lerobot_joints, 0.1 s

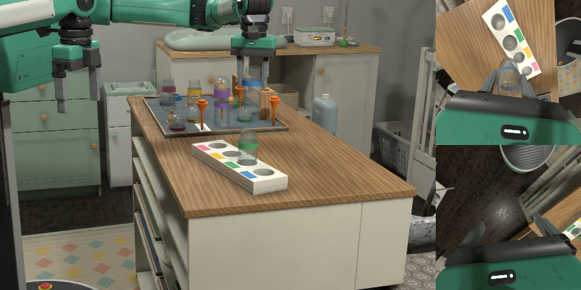R joints 91 65 -81 132 -83 97 -112, 421 -272 1097, 0 0 -100, 0 100 0, 110. L joints 85 29 -77 82 -96 100 -33, 673 149 1078, 0 0 -100, -100 -9 0, 51. Torso joints 693. Base. Camera 1116 -1316 1385, -33 90 -30, 94 35 1
{"right_j1.pos": 90.7, "right_j2.pos": 64.6, "right_j3.pos": -80.9, "right_j4.pos": 131.9, "right_j5.pos": -83.3, "right_j6.pos": 97.0, "right_j7.pos": -112.3, "right_grip.pos": 100, "left_j1.pos": 84.9, "left_j2.pos": 28.6, "left_j3.pos": -76.7, "left_j4.pos": 81.9, "left_j5.pos": -96.2, "left_j6.pos": 100.3, "left_j7.pos": -32.6, "left_grip.pos": 46, "t1.pos": 693.3, "forward.pos": 0.0, "left.pos": 0.0, "turn_left.pos": 0.0}

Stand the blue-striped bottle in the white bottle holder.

{"right_j1.pos": 90.7, "right_j2.pos": 64.7, "right_j3.pos": -80.8, "right_j4.pos": 131.9, "right_j5.pos": -83.3, "right_j6.pos": 97.0, "right_j7.pos": -112.3, "right_grip.pos": 100, "left_j1.pos": 85.5, "left_j2.pos": 20.3, "left_j3.pos": -77.6, "left_j4.pos": 71.9, "left_j5.pos": -97.5, "left_j6.pos": 99.2, "left_j7.pos": -32.7, "left_grip.pos": 42, "t1.pos": 693.4, "forward.pos": 0.0, "left.pos": 0.0, "turn_left.pos": 0.0}
